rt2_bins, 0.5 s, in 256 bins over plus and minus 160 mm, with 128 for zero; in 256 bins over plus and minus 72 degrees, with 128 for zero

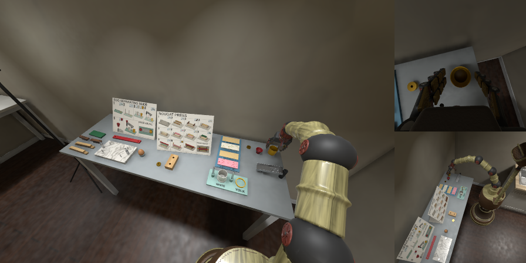R 799 -224 71, 34 -10 -93, -28 -96 0, 79. Camera 62 205 808, 72 15 -67, 20 -98 0

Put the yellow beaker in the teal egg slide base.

0 127 127 118 128 128 128 152
